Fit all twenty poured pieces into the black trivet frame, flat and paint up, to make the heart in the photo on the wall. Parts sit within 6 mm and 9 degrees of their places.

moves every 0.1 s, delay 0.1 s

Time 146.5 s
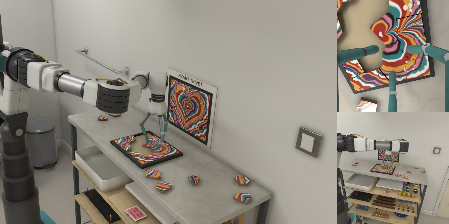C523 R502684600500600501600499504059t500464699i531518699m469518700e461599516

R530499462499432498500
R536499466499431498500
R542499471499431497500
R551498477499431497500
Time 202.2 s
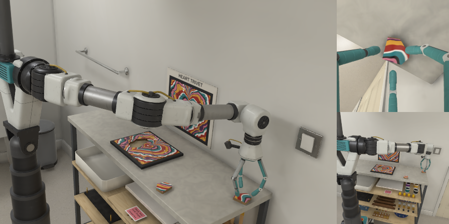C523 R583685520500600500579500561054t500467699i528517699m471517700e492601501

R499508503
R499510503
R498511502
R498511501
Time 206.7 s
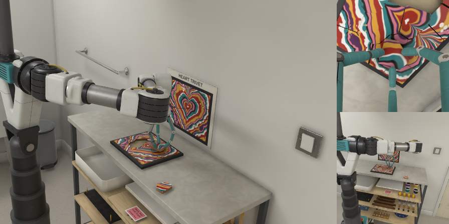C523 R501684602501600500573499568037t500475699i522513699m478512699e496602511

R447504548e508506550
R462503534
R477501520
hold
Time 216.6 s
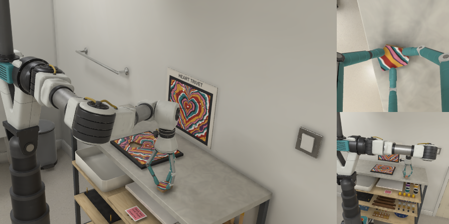C523 R510690534500600500600500499039t500476699i523513699m477514700e459595460

R490479522500487500500
R484484539500475500500
R475491559500463500500
R469496573500454500500
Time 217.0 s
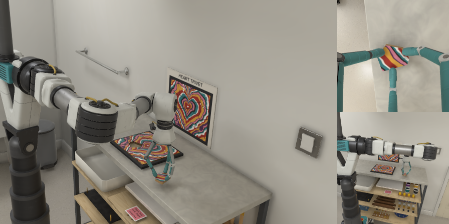C523 R507684541500600501599499515039t500476699i523513699m477514700e460595461

R464498582500449500500
R461499586500446500500
R459499587500445500500
R458498587500445500500e550509572
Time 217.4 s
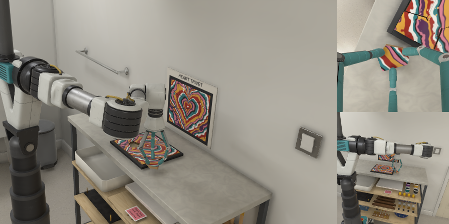C523 R497684566500600500576500565039t500476699i523513699m477514700e476598474

R456499585500445500500e545509578
R456499583501446500500e539505582
R457501578501448500500
R461503571501453500500
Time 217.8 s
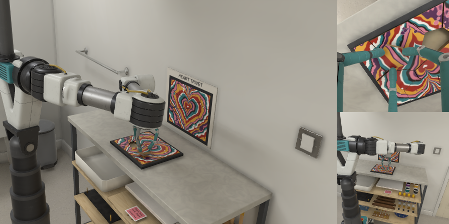C523 R484684593500600500526500596039t500476699i523513699m477514700e491602499

R470503553501464500500
R479502535500476500500
R489501518
hold
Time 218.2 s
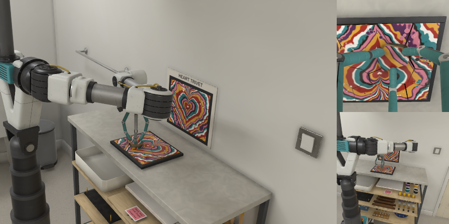C523 R475685610500600500488500599039t500476699i523513699m477514700e498604521

hold
R498499500
R498498500501500500500
hold
hold
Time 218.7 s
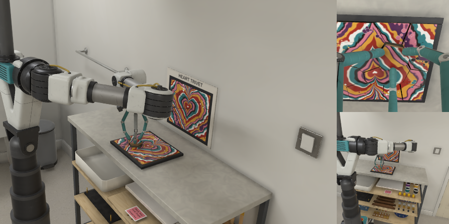C523 R475685611500600500485500599039t500476699i523513699m477514700e499604523

R498499500500499500500
R498500499500498500500
R498501498500496500500
R498502498500496500500
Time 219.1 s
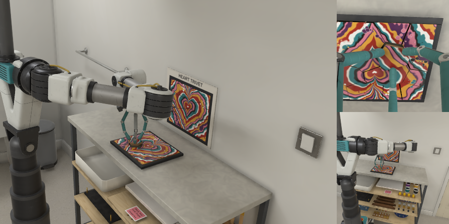C523 R474685611500600501484499599039t500476699i523513699m477514700e499604523

R498503499
R498504500
R499505500
R499505500
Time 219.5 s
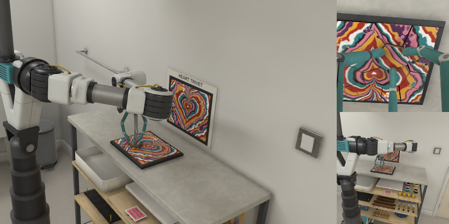C523 R474686611500600501481499598039t500476699i523513699m477514700e498604522

R499505500
R499505500
R499504500
hold
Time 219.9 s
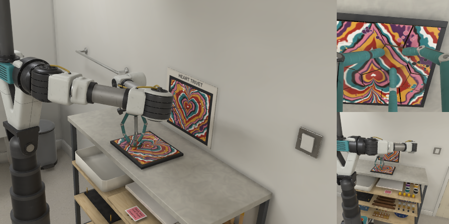C523 R474688611500600501481499598039t500476699i523513699m477514700e498605522

hold
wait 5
R498499499
hold
hold
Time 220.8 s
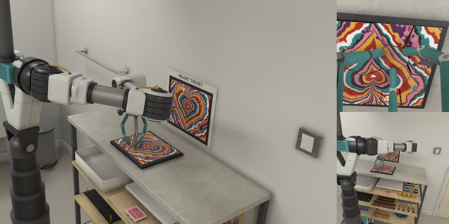C523 R474689611500600501481499598039t500476699i523513699m477514700e498606522

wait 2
Rt500509498i488493497m513492496
Rt500499499i497498498m503498498
Rt500489501i508504500m493504500
Rt500485500i511507500m489506500
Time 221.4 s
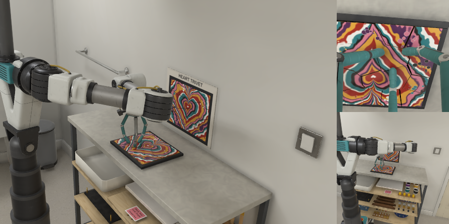C523 R474689610500600501481499598039t500474699i523513699m477513699e498606522

Ri512507501m489507501
Rt500495500i505503500m495503500
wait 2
R499496500
R499490500
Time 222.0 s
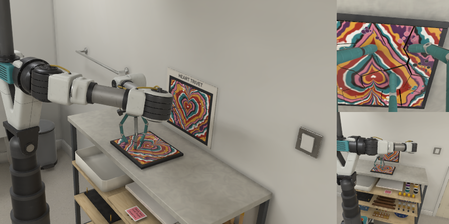C523 R474689610500600501481499598066t500460700i534520699m466520700e498606522

R499475500
R499453498
R502434494
R506422487499499499500e497467485
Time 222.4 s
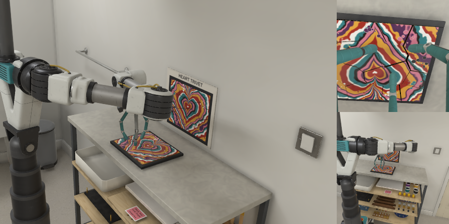C523 R474683610500600501481499598066t500460700i534520699m466520700e498603522

R509429482
R510446478
R509468480
R507484485
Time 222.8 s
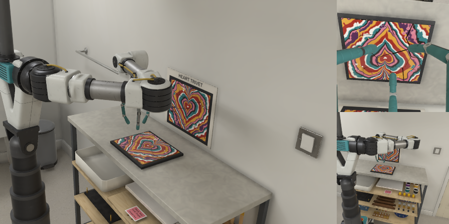C523 R478660605501600501480499598066t500460700i534520699m466520700e497593514

R504493491499500500500
R501497496
hold
hold
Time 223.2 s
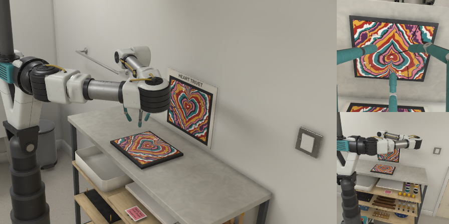C523 R479658602500600500480500598066t500460700i534520699m466520700e496593512

hold
hold
hold
hold
